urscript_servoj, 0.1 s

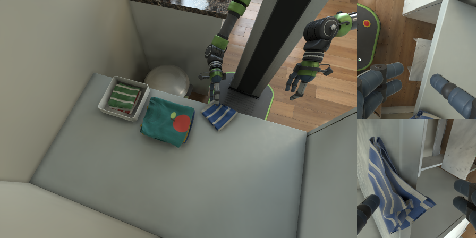R joints 10 -23 71 136 -55 31, 399 -148 -4, 73 34 -60, -54 -25 -80, 90, tips 0 -54 146, 12 53 147, -12 53 147. L joints -49 -35 126 -53 -68 -107, 312 133 133, 27 7 -96, 93 23 28, 33, tips 0 26 145, 12 -24 146, -12 -25 147. Torso joints 767. Base. Camera 847 -91 831, -32 -20 -93, -43 90 -5
servoj([0.1740, -0.3968, 1.2376, 2.3728, -0.9606, 0.5485]) # right
rq_move(73) # right
set_thumb([0.000, -0.054, 0.146]) # right
set_index([0.012, 0.053, 0.147]) # right
set_middle([-0.012, 0.053, 0.147]) # right
servoj([-0.8502, -0.6071, 2.1954, -0.9181, -1.1905, -1.8728]) # left
rq_move(189) # left
set_thumb([0.000, 0.026, 0.145]) # left
set_index([0.012, -0.024, 0.146]) # left
set_middle([-0.012, -0.025, 0.147]) # left
set_torso([0.767])
set_base([0.000, 0.000, 0.0000])

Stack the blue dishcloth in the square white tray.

servoj([0.0830, -0.3674, 1.2088, 2.4872, -0.9230, 0.4650]) # right
rq_move(72) # right
set_thumb([0.000, 0.025, 0.145]) # left
set_middle([-0.012, -0.024, 0.147]) # left
